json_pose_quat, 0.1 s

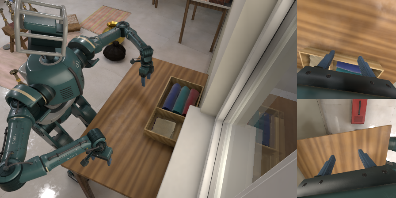R 402 -231 149, 0 0 -100, -100 -8 0, 72. L 392 332 178, 9 -8 -99, 2 100 -8, 72. Base. Camera 717 -555 1102, -21 62 -76, 92 39 6
{"right": {"position": [0.402, -0.231, 0.149], "rotation": [0.002, 0.735, -0.678, 0.001], "gripper": 0.072}, "left": {"position": [0.392, 0.332, 0.178], "rotation": [0.046, 0.011, 0.998, -0.040], "gripper": 0.072}, "base": [0.000, 0.000, 0.000]}

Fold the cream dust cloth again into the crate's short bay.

{"done": true}
